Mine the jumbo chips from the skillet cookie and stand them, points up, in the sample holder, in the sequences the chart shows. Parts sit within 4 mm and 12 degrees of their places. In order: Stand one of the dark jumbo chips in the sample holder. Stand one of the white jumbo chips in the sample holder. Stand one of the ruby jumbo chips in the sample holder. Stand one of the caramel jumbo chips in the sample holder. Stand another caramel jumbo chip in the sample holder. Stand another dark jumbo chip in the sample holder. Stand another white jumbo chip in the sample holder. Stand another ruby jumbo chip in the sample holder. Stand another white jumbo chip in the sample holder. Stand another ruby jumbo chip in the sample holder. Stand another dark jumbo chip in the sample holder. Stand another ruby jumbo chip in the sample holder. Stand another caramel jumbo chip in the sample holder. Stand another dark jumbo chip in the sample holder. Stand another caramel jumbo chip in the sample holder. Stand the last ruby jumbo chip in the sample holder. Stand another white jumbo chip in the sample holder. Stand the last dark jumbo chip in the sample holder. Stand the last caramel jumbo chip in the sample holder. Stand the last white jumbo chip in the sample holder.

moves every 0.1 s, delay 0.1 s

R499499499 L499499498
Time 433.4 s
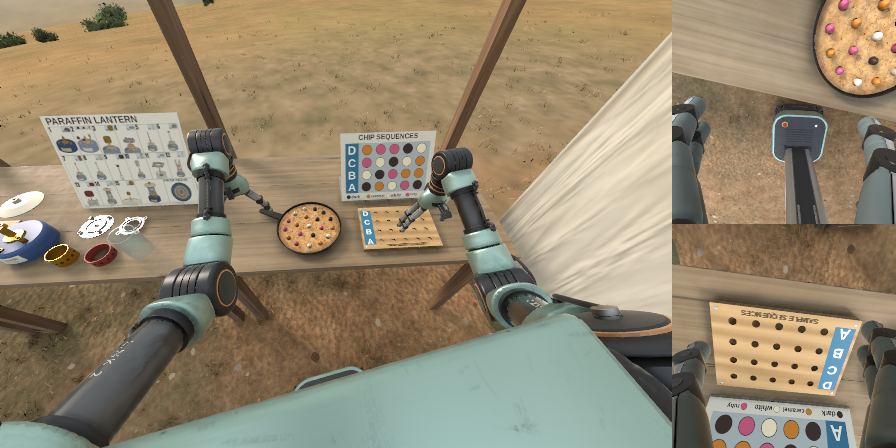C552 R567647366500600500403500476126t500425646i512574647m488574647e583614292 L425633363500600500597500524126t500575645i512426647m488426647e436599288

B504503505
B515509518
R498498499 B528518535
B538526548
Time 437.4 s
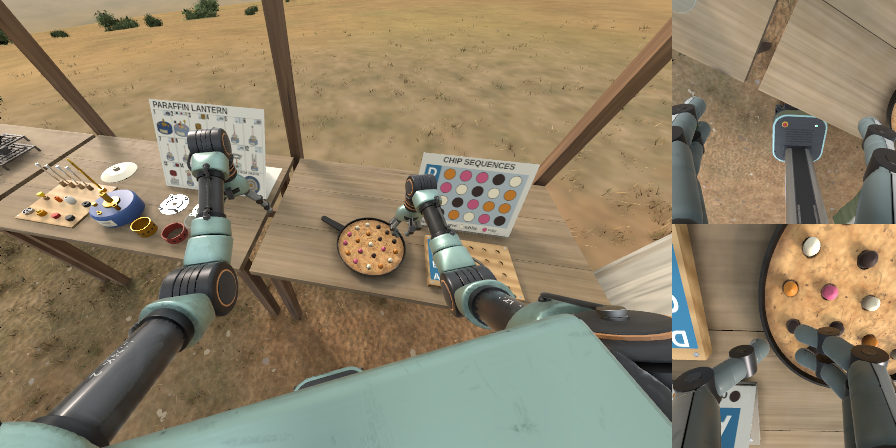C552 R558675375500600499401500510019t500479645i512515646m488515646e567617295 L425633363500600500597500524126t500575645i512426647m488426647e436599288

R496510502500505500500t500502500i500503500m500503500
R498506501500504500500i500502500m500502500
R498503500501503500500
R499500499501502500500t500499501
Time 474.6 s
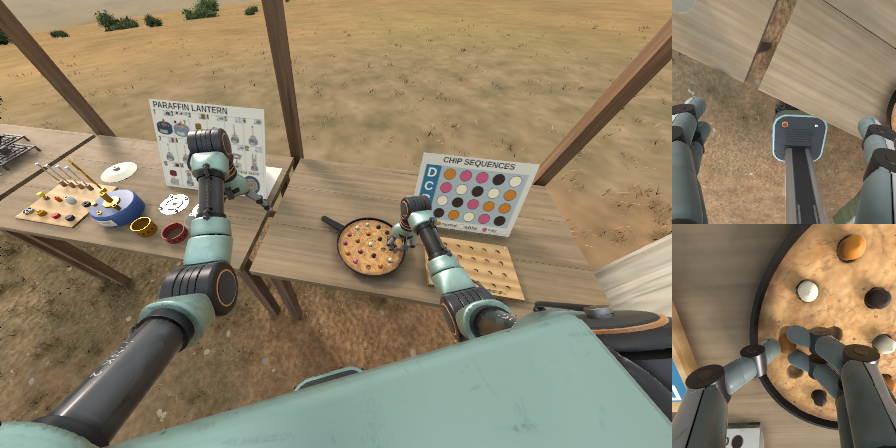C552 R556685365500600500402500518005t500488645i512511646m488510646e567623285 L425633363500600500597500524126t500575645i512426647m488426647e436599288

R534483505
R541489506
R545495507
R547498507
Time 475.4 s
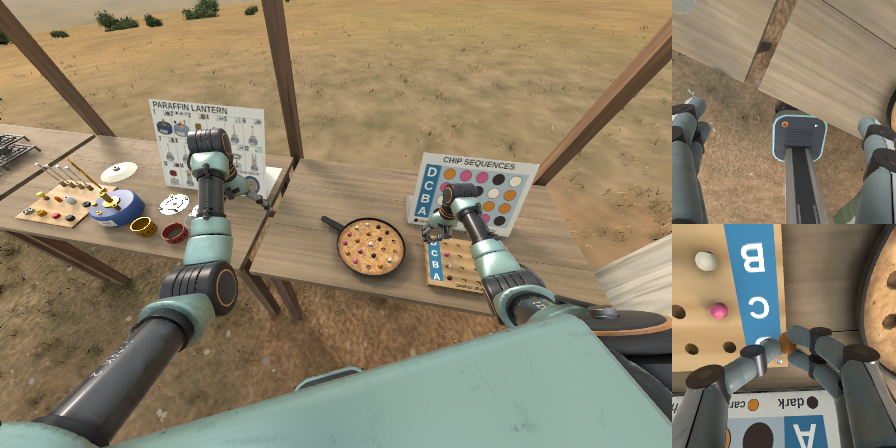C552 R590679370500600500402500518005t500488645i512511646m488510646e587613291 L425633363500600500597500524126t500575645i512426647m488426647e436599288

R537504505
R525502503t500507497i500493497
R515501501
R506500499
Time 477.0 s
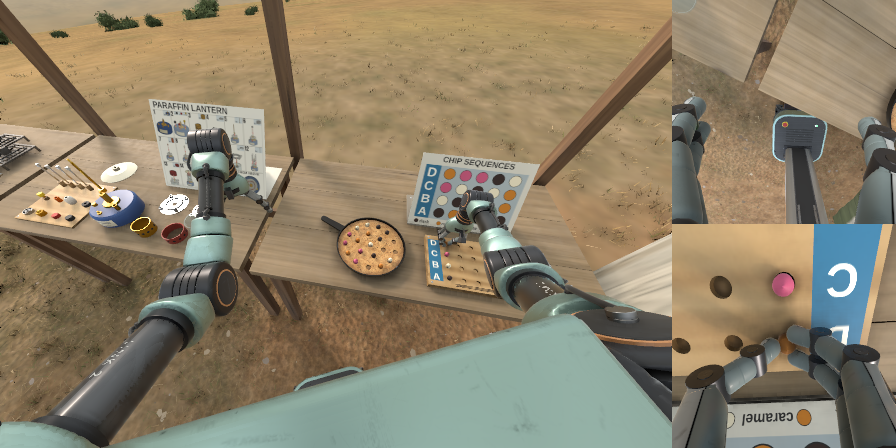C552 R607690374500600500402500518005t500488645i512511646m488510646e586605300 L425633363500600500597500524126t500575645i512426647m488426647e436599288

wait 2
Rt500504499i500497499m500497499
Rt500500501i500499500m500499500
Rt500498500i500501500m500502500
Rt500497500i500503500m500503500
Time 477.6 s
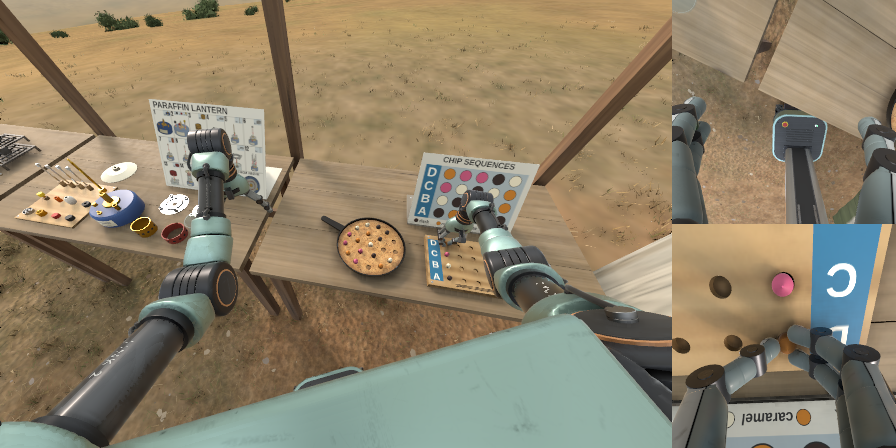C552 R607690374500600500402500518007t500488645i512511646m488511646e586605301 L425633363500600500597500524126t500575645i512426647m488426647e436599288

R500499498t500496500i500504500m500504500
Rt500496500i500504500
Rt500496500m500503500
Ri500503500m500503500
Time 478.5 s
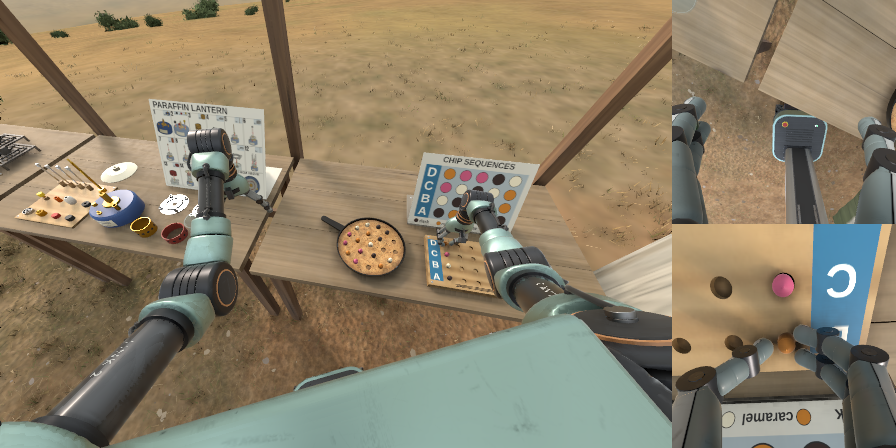C553 R607689373500600500402500518018t500482645i512516646m488517646e586606300 L425633363500600500597500524126t500575645i512426647m488426647e436599288

R498479499i500501500
R493477499t500500501
R485478501
R472484503
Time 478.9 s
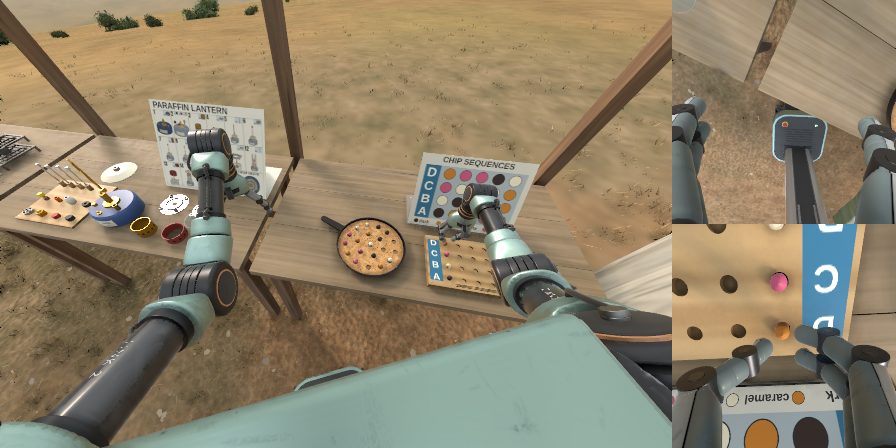C552 R605681374500600500402500518018t500482645i512517646m488517646e589607297 L425633363500600500597500524126t500575645i512426647m488426647e435599288

R458491506
R449496507
R443497508
R443498507i500500501
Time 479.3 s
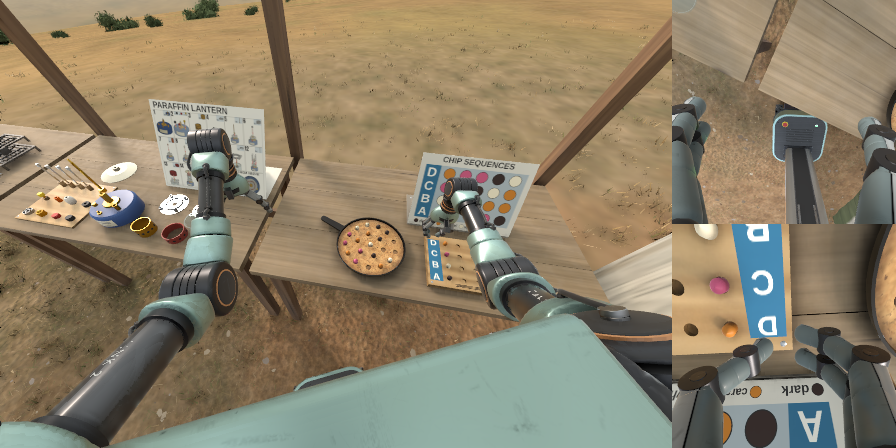C552 R587678377500600500402500518018t500482646i512517646m488517646e583610297 L425633363500600500597500524126t500575645i512426647m488426647e436599288

R443499507
R445498508
R443499508
R442500508
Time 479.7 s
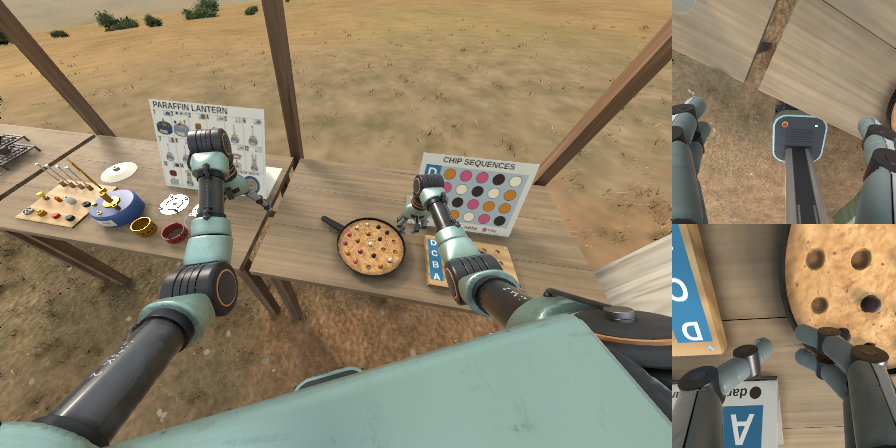C552 R563678381500600500402500518018t500482646i512517647m488517646e569613300 L425633363500600500597500524126t500575645i512426647m488426647e436599288

R444502507
R446503507
R451504507
R463503505
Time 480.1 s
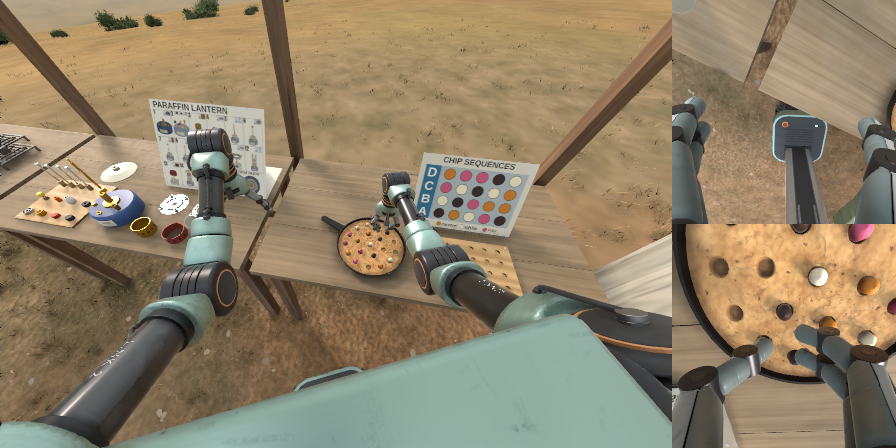C553 R540680384500600500402500518018t500482646i512517647m488517646e553611305 L425633363500600500597500524126t500575645i512426647m488426647e436599288

R476502502
R487501500
hold
hold
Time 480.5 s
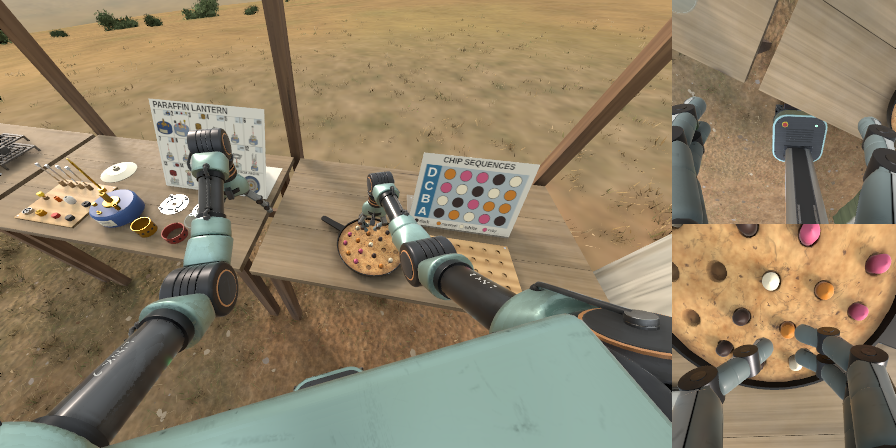C553 R531681386500600500402500518018t500482646i512517647m488517646e545608308 L425633363500600500597500524126t500575645i512426647m488426647e436599288

hold
hold
hold
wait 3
R500503499
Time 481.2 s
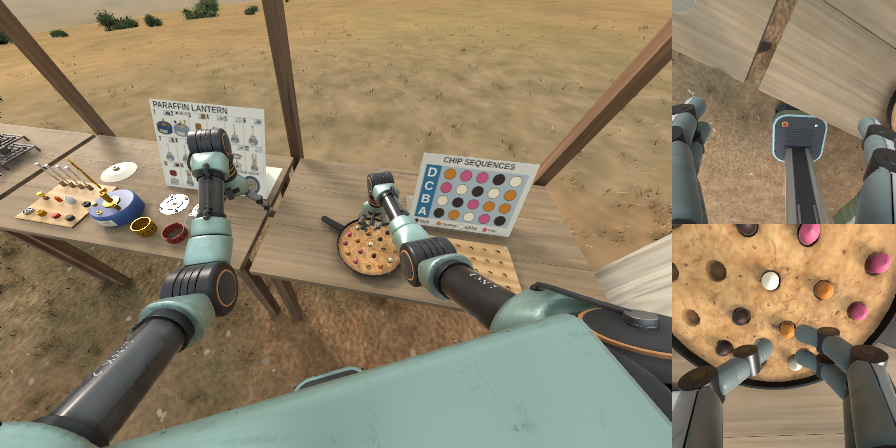C553 R531681386500600500402500518018t500482646i512517647m488517646e545608308 L425633363500600500597500524126t500575645i512426647m488426647e436599288

R500508499
R499512499
R499513499
R500512499
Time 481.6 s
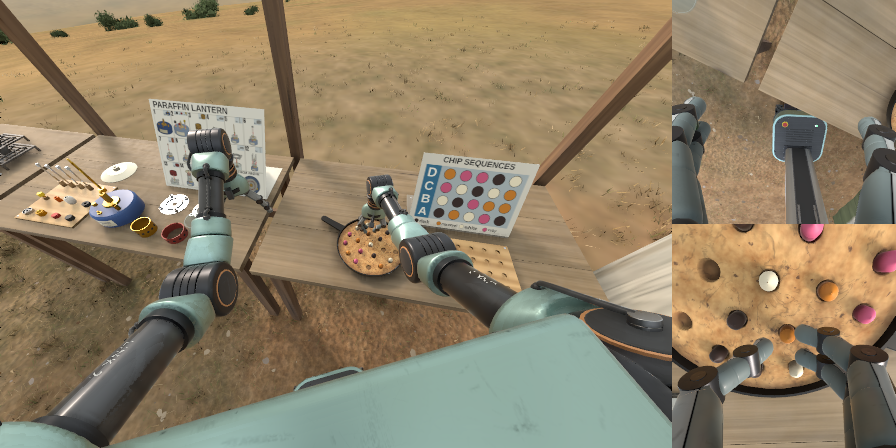C553 R530685386500600500402500518018t500482646i512517647m488517646e544606309 L425633363500600500597500524126t500575645i512426647m488426647e436599288

R500509498
R500506497
R500503498
hold
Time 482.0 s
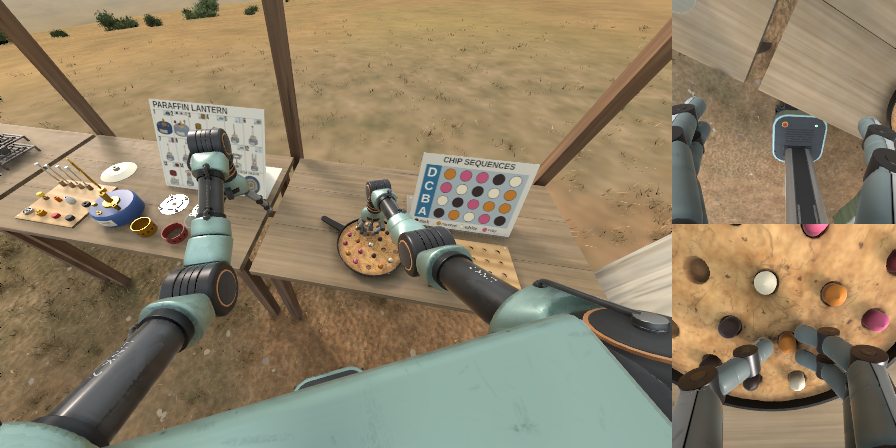C553 R530690386500600500402500518018t500482646i512517647m488517646e543604311 L425633363500600500597500524126t500575645i512426647m488426647e436599288

Rt500499500i500501500
hold
Rt500505500i500495500m500496501
hold
R500500497t500505500i500495500m500496500
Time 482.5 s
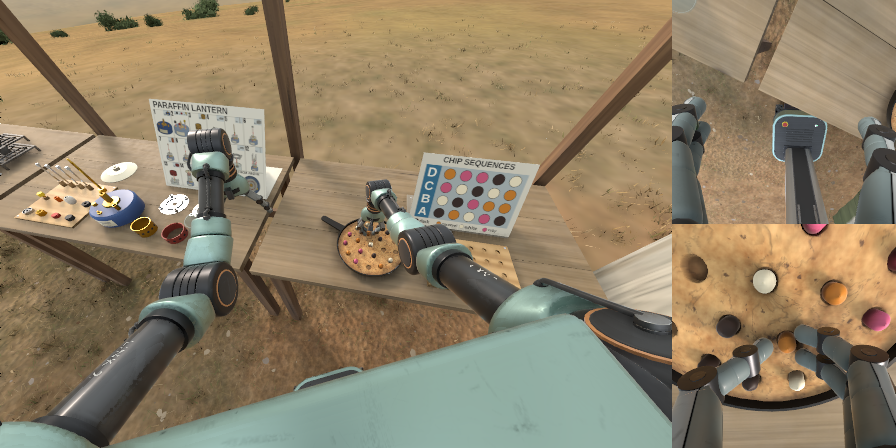C552 R530690386500600500402500518017t500482646i512517647m488516646e543603312 L425633363500600500597500524126t500575645i512426647m488426647e436599288

Rt500505500i500494500m500494500
Rt500501500i500499500m500494500
Rm500495500
Rt500502499i500497499m500499499
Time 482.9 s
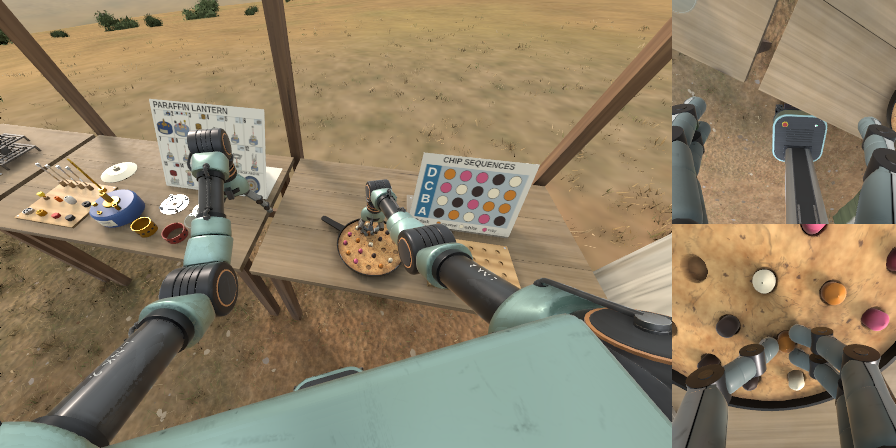C552 R530690387500600500402500518008t500487646i512512647m488511647e543603313 L425633363500600500597500524126t500575645i512426647m488426647e436599288

Rt500506498i500494498m500497498
Rt500510496i500492497m500495497
Rt500511496i500491497m500493497
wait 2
R500498497
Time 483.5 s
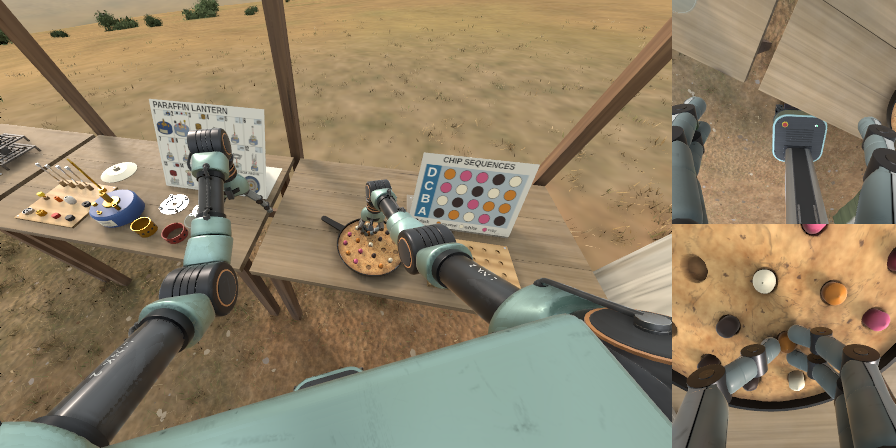C552 R530690386500600500402500518005t500488645i512511647m488509646e543603312 L425633363500600500597500524126t500575645i512426647m488426647e436599288

R500497497
R500495498
R500493498
R501491498
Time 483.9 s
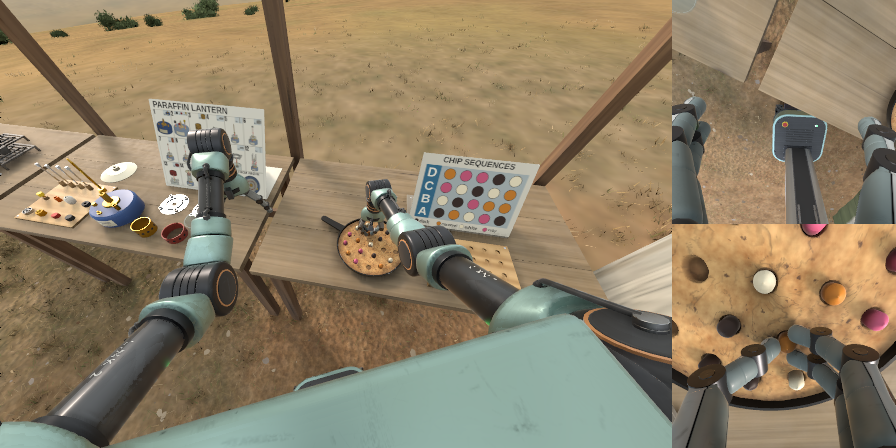C553 R530689386500600500402500518005t500488645i512512647m488509646e543604311 L425633363500600500597500524126t500575645i512426647m488426647e436599288

R502488497
R506484495
R512481490
R524481483
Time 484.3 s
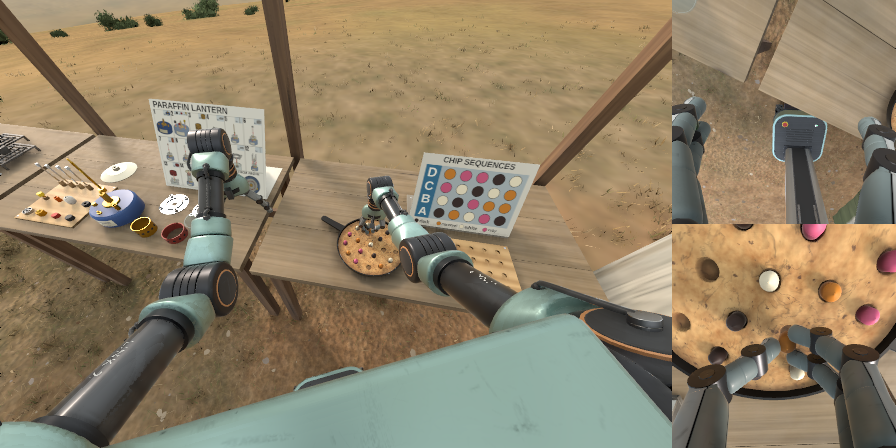C553 R531685385500600500402500518005t500488645i512512647m488509646e545607308 L425633363500600500597500524126t500575645i512426647m488426647e436599288

R535482476
R542489472
R547494469
R548498468
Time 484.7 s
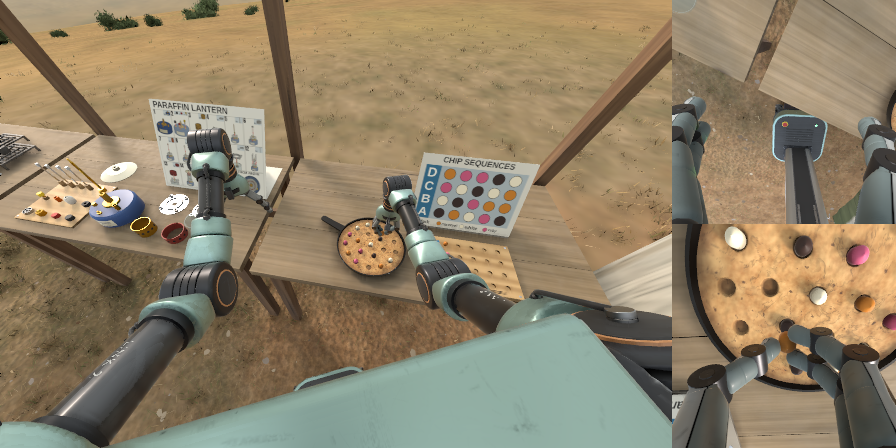C553 R544678377500600501402500518005t500488645i512512647m488509646e556617297 L425633363500600500597500524126t500575645i512426647m488426647e436599288

R546499470
R547500470
R547499469
R548499468
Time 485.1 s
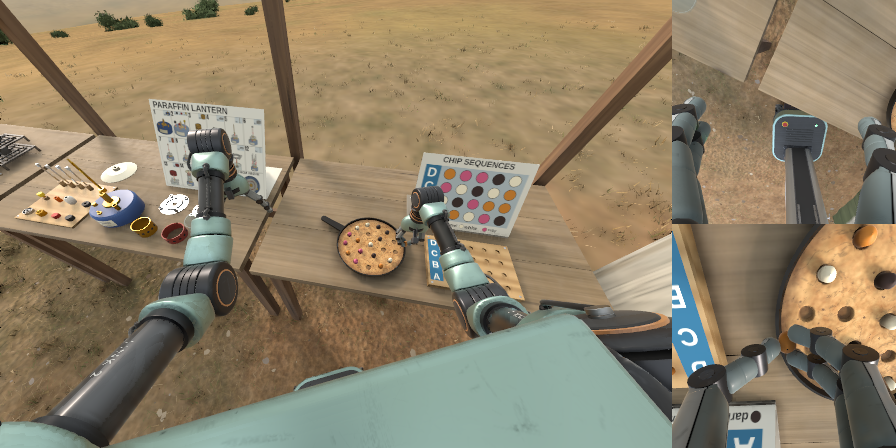C552 R565678364500600501402500518005t500489645i512512647m488509646e575621285 L425633363500600500597500524126t500575645i512426647m488426647e436599288

R548499468
R546499469
R546500470
R547501470
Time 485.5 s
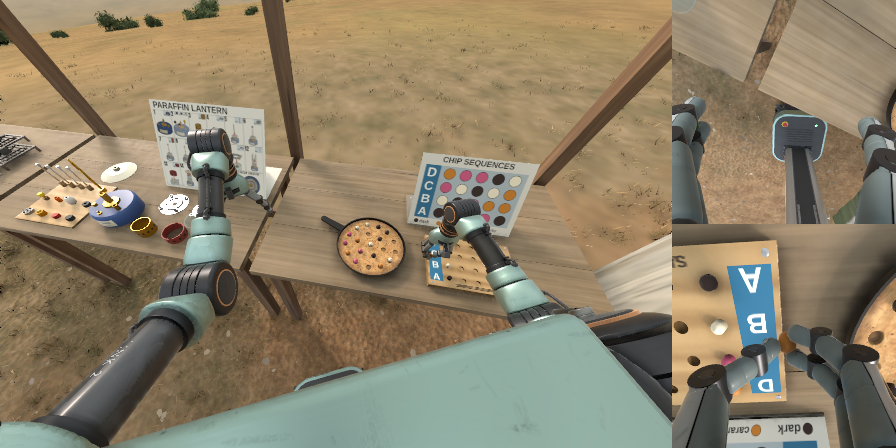C552 R585678352500600500402500518005t500489645i512512647m488509646e597615272 L425633363500600500597500524126t500575645i512426647m488426647e435599288

R545503470
R541504472i500491496m500494498
R538504475
R527502482
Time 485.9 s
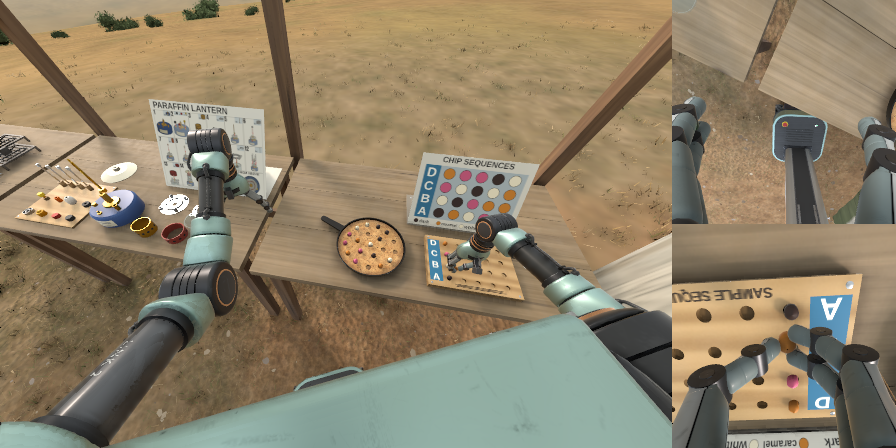C552 R604680339500600500402500518005t500489645i512512647m488509646e616599263 L425633363500600500597500524126t500575645i512426647m488426647e435599288

R516501489
R506500494
hold
R499499498
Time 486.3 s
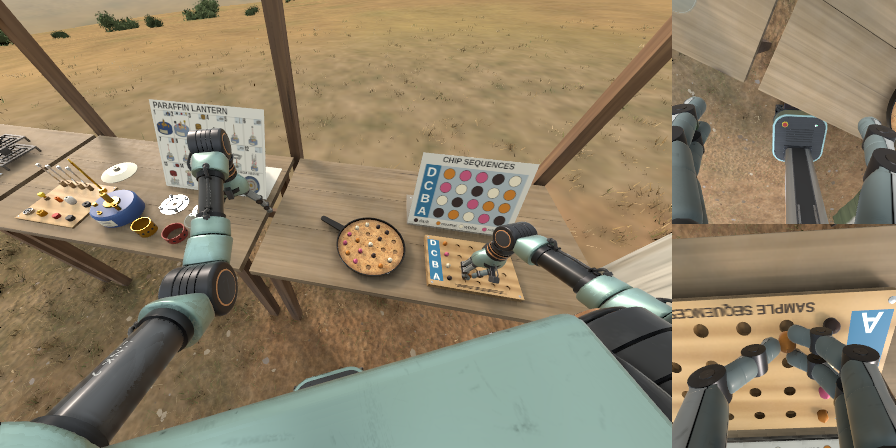C552 R612681335500600500402500518005t500488645i512511647m488509646e622591261 L425633363500600500597500524126t500575645i512426647m488426647e435599288

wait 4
R499499498
hold
hold
hold
R499503499
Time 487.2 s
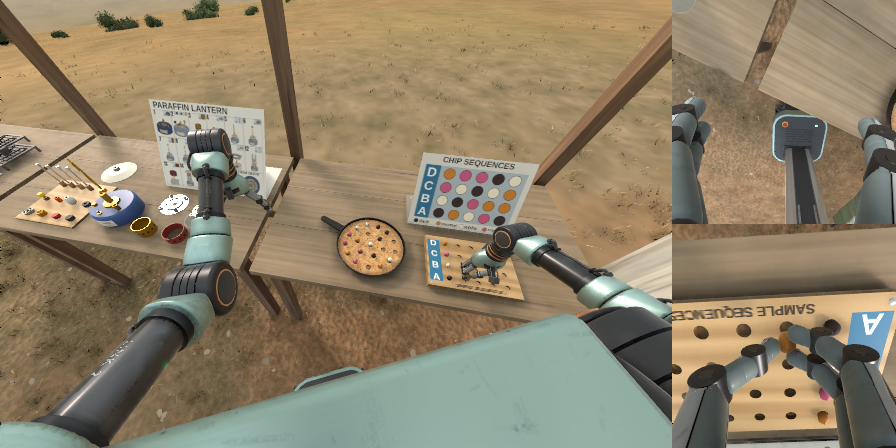C552 R612681334500600500402500518005t500488645i512511647m488509646e622591261 L425633363500600500597500524126t500575645i512426647m488426647e435599288

R499508499
R499511500
R499512500
R499512499
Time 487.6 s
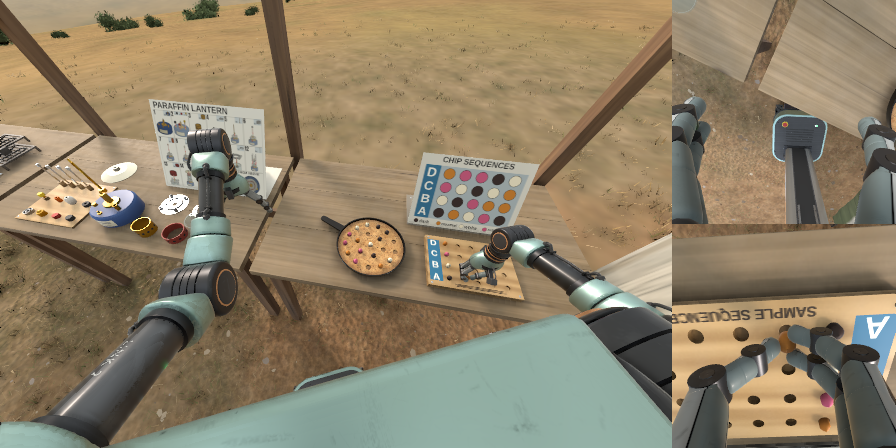C552 R612684335500600500402500518005t500488645i512511647m488509646e619595261 L425633363500600500597500524126t500575645i512426647m488426647e435599288

R499509499
R500506499
R500503499
R499501499
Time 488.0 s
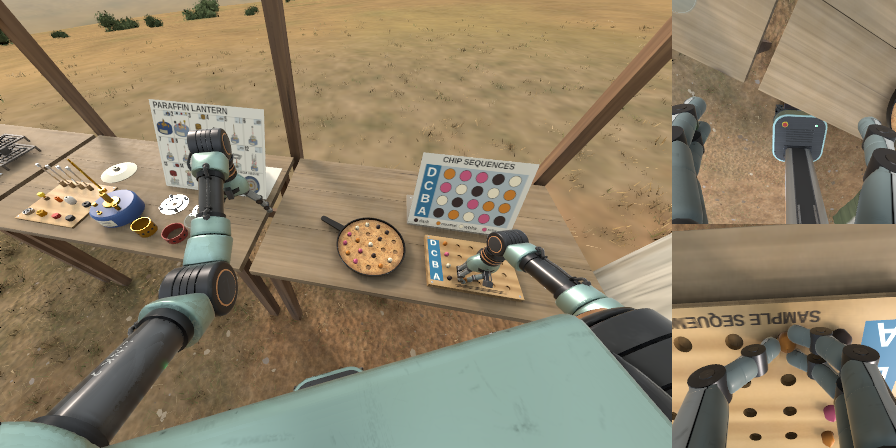C552 R612689335500600500402500518005t500488645i512511647m488509646e616600261 L425633363500600500597500524126t500575645i512426647m488426647e435599288

hold
hold
Rt500505498i500495498m500497499
R500499499t500501500i500500501m500499500
Rt500498500i500501500m500502500
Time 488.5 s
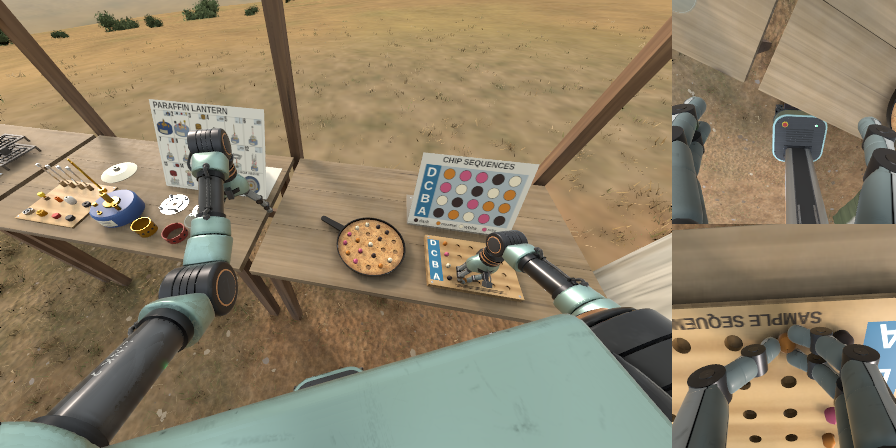C552 R612689335500600500402500518005t500488645i512512647m488509646e616601261 L425633363500600500597500524126t500575645i512426647m488426647e435599288

Rt500497500i500503500m500503500
Rt500496500i500504500m500504500
Rt500495500i500506500m500507500
Rt500494500i500506500m500506500
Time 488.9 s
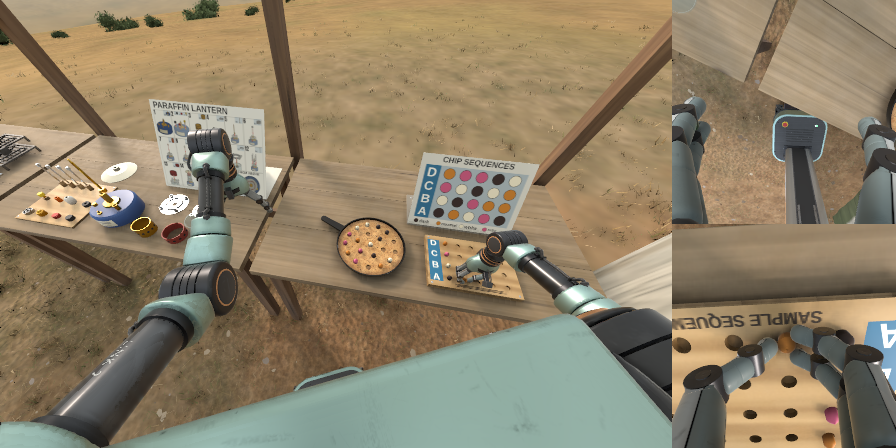C552 R612689335500600500402500518011t500485645i512514647m488513647e616601261 L425633363500600500597500524126t500575645i512426647m488426647e435599288

Rt500495500i500505500m500504500
Rt500496500i500504500m500501500
hold
R499496499
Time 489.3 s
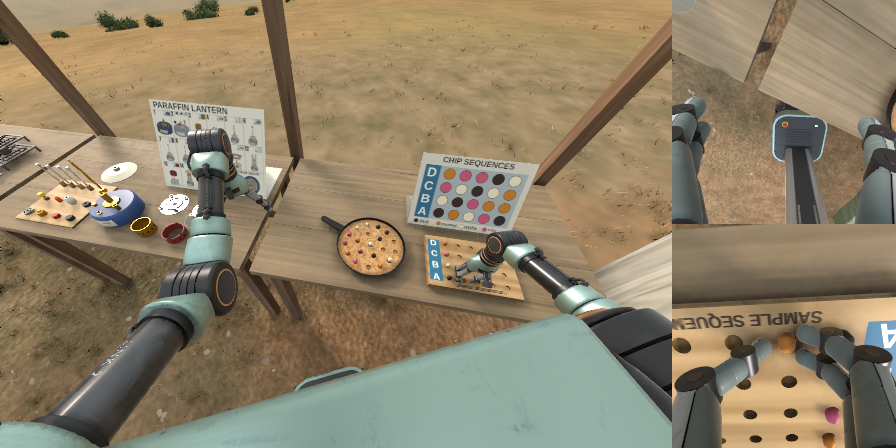C552 R612690335500600500402500518021t500480645i512519646m488517646e616601261 L425633363500600500597500524126t500575645i512426647m488426647e435599288

R499492499t500503499i500497499m500497499
R499485499t500508498i500494499m500495499
R499480499t500510497i500492498m500493498
R495478502t500499500i500501500m500501500
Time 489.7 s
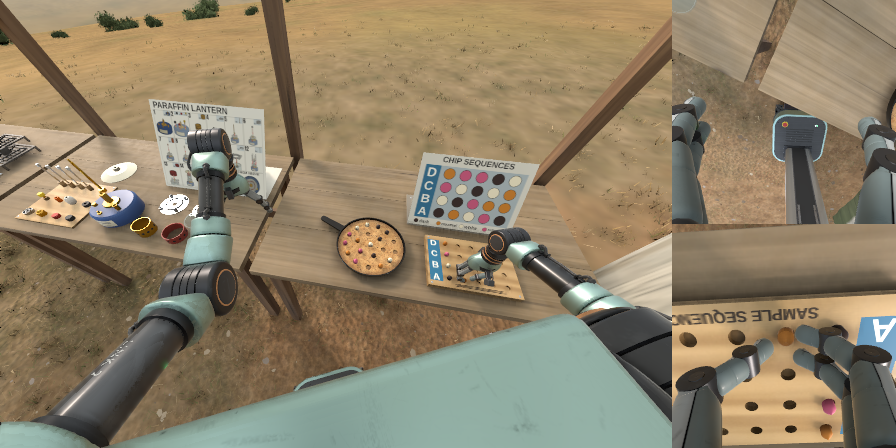C552 R612685335500600500402500518014t500484644i512516646m488514646e617598261 L425633363500600500597500524126t500575645i512426647m488426647e435599288

R489479507t500496502i500502501m500504501
R480483515
R470490524m500503501
R464496529
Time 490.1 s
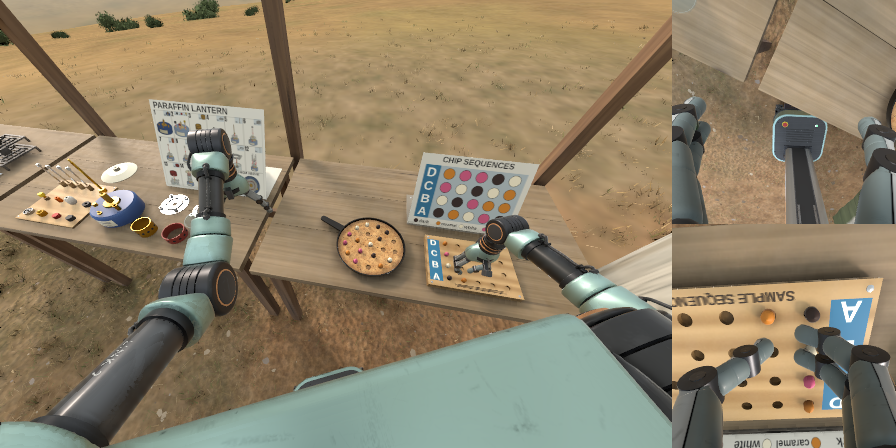C552 R606678340500600500402500518018t500482645i512517646m488516646e619596263 L425633363500600500597500524126t500575645i512426647m488426647e435599288

R460498532
R460499532
R459499532
R461498531
